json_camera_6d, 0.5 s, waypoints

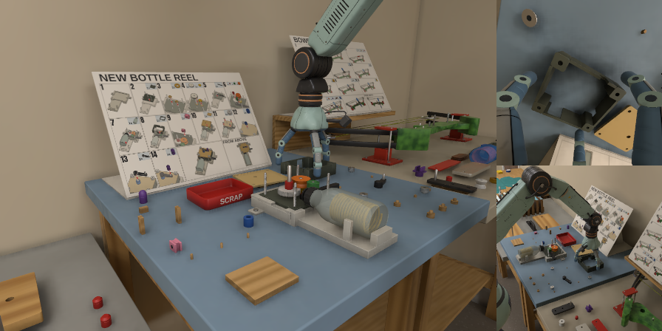R 155 -6 831, 0 96 27, -79 17 -59, 138, tips 0 -77 146, 66 38 147, -66 39 146. Base. Camera 243, -1 -97 -26
{"arm": {"position": [0.155, -0.006, 0.831], "rotation": [0.613, 0.211, -0.761, -0.790, 0.166, -0.590], "gripper": 0.138, "thumb": [0.000, -0.077, 0.146], "index": [0.066, 0.038, 0.147], "middle": [-0.066, 0.039, 0.146]}, "base": [0.000, 0.000, 0.000]}

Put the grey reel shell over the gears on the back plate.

{"arm": {"position": [0.155, -0.004, 0.832], "rotation": [0.613, 0.213, -0.761, -0.790, 0.166, -0.590], "gripper": 0.123, "thumb": [0.000, -0.070, 0.146], "index": [0.059, 0.035, 0.147], "middle": [-0.058, 0.033, 0.147]}, "base": [0.000, 0.000, 0.000]}
